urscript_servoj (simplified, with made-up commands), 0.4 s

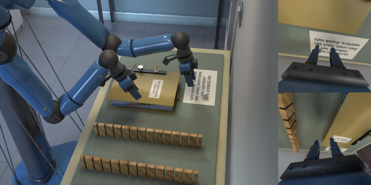R joints -29 11 123 0 -110 0, 479 2 159, 37 20 -91, -47 88 0, 36. L joints -2 37 72 0 -95 0, 691 192 90, 24 -1 -97, 4 100 0, 38. Torso joints 668. Base. Camera 792 -1097 1214, -19 71 -68, 98 21 -6
right: servoj([-0.5023, 0.1994, 2.1546, -0.0054, -1.9157, 0.0069])
right: rq_move(157)
left: servoj([-0.0385, 0.6379, 1.2537, 0.0021, -1.6533, -0.0005])
left: rq_move(153)
set_torso([0.668])
set_base([0.000, 0.000, 0.0000])

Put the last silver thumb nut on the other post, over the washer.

right: servoj([-0.5031, 0.1994, 2.1554, -0.0053, -1.9166, 0.0074])
left: servoj([-0.0656, 0.8372, 0.7999, 0.0082, -1.3269, -0.0029])
set_base([0.000, 0.000, -0.0003])
